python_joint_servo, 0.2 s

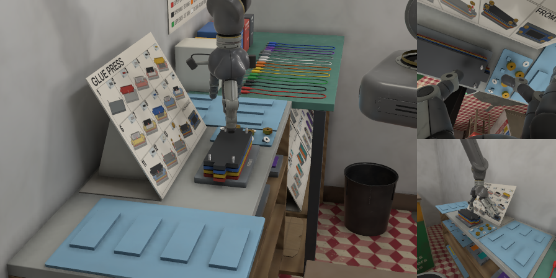R joints -4 32 0 119 -9 33 50, 521 29 92, 0 0 -100, 58 -82 0, 75, tips 0 -59 176, 30 125 157, 0 39 169, -30 122 159. Torso joints 853. Base. Camera -162 1225 616, 49 -78 -39, -85 -52 -1
arm.servo_j([-0.064, 0.562, 0.000, 2.080, -0.153, 0.582, 0.876])
arm.gripper.move(0.075)
arm.move_thumb(0.000, -0.059, 0.176)
arm.move_index(0.030, 0.125, 0.157)
arm.move_middle(0.000, 0.039, 0.169)
arm.move_ring(-0.030, 0.122, 0.159)
torso.move(0.853)
base.move(0.000, 0.000, 0.000)

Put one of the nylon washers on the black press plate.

arm.servo_j([-0.091, 0.588, -0.073, 2.043, -0.072, 0.599, 1.055])
arm.gripper.move(0.057)
arm.move_thumb(0.000, -0.049, 0.175)
arm.move_index(0.030, 0.124, 0.157)
arm.move_middle(0.000, 0.028, 0.160)
arm.move_ring(-0.030, 0.124, 0.157)
